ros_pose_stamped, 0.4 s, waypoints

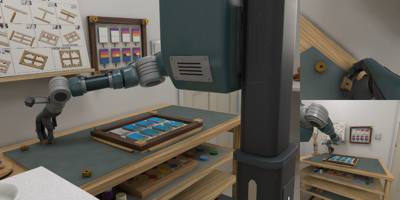R 659 158 27, 0 0 -100, 100 3 0, 26, tips 15 25 124, 24 66 126, 6 66 125, -10 40 63, -21 40 57. Base. Camera -322 611 357, 68 -71 -19, -73 -69 -4
pose: {position: {x: 0.6586, y: 0.1580, z: 0.0270}, orientation: {x: 0.696, y: 0.718, z: 0.000, w: 0.002}}
gripper: {position: 0.0257}
thumb: {thumb_x: 0.0150, thumb_y: 0.0252, thumb_z: 0.1244}
index: {index_x: 0.0242, index_y: 0.0656, index_z: 0.1258}
middle: {middle_x: 0.0062, middle_y: 0.0661, middle_z: 0.1251}
ring: {ring_x: -0.0098, ring_y: 0.0403, ring_z: 0.0632}
little: {little_x: -0.0210, little_y: 0.0398, little_z: 0.0569}
base: {forward: 0.0000, left: 0.0000, turn_left: 0.000}

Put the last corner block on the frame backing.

pose: {position: {x: 0.6345, y: 0.1191, z: 0.0520}, orientation: {x: 0.696, y: 0.718, z: 0.000, w: 0.002}}
gripper: {position: 0.0107}
thumb: {thumb_x: 0.0160, thumb_y: 0.0378, thumb_z: 0.1215}
index: {index_x: 0.0233, index_y: 0.0590, index_z: 0.1243}
middle: {middle_x: 0.0061, middle_y: 0.0601, middle_z: 0.1231}
ring: {ring_x: -0.0098, ring_y: 0.0403, ring_z: 0.0591}
little: {little_x: -0.0210, little_y: 0.0403, little_z: 0.0541}
base: {forward: 0.0000, left: 0.0001, turn_left: 0.000}
